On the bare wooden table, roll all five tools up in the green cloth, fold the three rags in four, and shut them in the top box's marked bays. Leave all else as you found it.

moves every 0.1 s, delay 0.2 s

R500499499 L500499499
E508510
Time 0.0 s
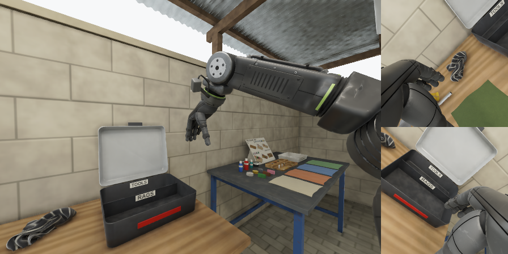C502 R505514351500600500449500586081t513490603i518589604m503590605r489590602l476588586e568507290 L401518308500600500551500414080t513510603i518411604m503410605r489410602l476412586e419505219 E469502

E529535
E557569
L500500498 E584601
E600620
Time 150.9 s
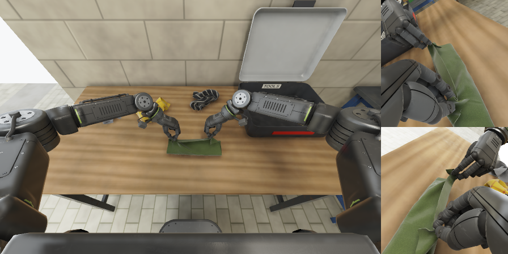C552 R523629336498597477400500508000t514540602i520546605m505542603r491536547l482535543e597566295 L480630335502597477400500491000t513463603i520452605m505455604r492464547l482465543e405567295 E500552

R500513514497501500500m500496499e481507510 L499512513497499500500
R500514514497502500500 L499513512497499500500
R500512511497501501500t499495504i500497501m500499503r500498509l500498507 L499511510497499500500
R500508507t499495503m500499502 L500507506
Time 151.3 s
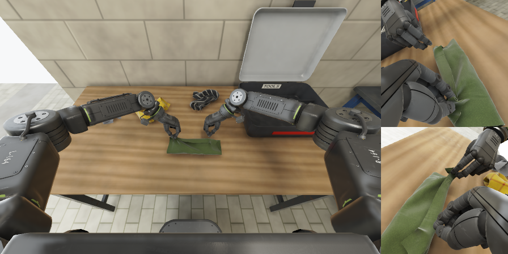C552 R524633341498596473400500509000t514542601i520545605m505542603r491536547l482535543e591568298 L480634339503596474401500490000t513463603i520452605m505455604r492464547l482465543e410570297 E500552

Rt499495502i500497500m500501501
Rt500505498i499494498m500496498r500500501l501500501
Rt499504499i499496498m500498499r500500497l501500498
Rt499503499r500500497
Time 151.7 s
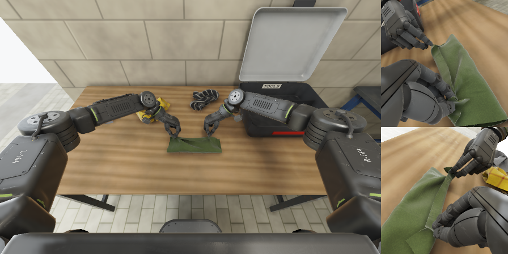C552 R523636344497595470400500510000t514537604i520545606m505542605r492534555l482533549e588570299 L480637342503596471401500489000t513463603i520452605m505455604r492464547l482465543e413572298 E500552

Rl500500498
Rr500501498
Rl500501499
Rt500502499i499497499
hold
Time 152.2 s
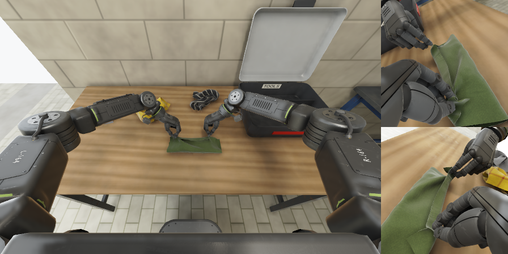C552 R523636344497596471400500510000t514538604i520544606m505541605r492535551l482533547e588571300 L480637342503596471401500489000t513463603i520452605m505455604r492464547l482465543e413573298 E500552

Rm499499500 L500501501499500500500
L500503503498500500500
L499506505497500499500
L499508506497500499500
L499509505497500499500
L499509504496500500500
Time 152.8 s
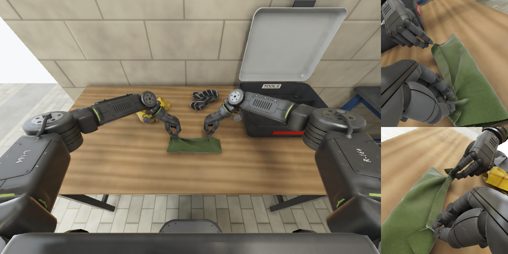C552 R523636344497596471400500510000t514538603i520544606m504541605r492535551l482534546e588571300 L480638343503595469401500489000t513463603i520452605m505455604r492464547l482465543e415573299 E500552

L499510503496500500500
Rm500499499 L499510503497500500500
Rm500498499 L499509502498500500500
Rt500509496i498493497m500495497 L499507501498500500500
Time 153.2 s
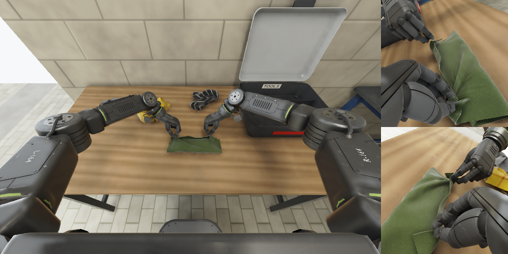C552 R523636344497596471400500510000t514538603i520544606m504541605r492535551l482534546e588571300 L479641345504594465401500489000t513463603i520452605m505455604r492464547l482465543e419576300 E500552

Rt501515493i497490496m500492496r500500498l500500499
Rt501515494l500500498
Rr500500498
Rt500508497i498494498m499497498r500501498l500501498
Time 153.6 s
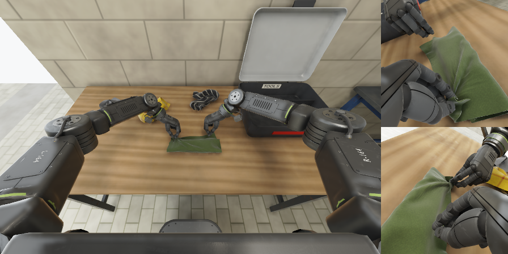C552 R523636344497596471400500510000t513540603i520544605m505539604r492535551l482534546e587571300 L479644346504593463401500489000t513463603i520452605m505455604r492464547l482465543e422578300 E500552

Rt499499499i500498499m499501500r500501498
Rr500501500
Rt499500499r500500501l501499501
Rr500499502l501499502
